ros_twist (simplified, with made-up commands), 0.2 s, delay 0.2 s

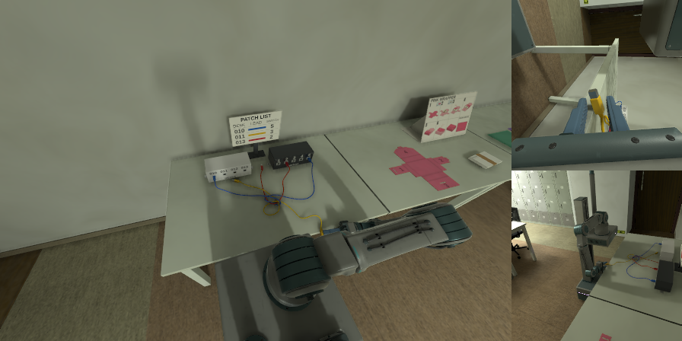R 192 -275 7, 25 94 -23, -3 24 97, 28. Base. Camera -2 127 812, 63 -19 -76, -29 -96 0

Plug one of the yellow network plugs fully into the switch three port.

twist: {linear: {x: 0.001, y: 0.002, z: -0.001}, angular: {x: -0.01, y: -0.01, z: -0.02}}
gripper: {position: 0.028}
cmd_vel: {linear: {x: 0.000, y: 0.000}, angular: {z: 0.00}}
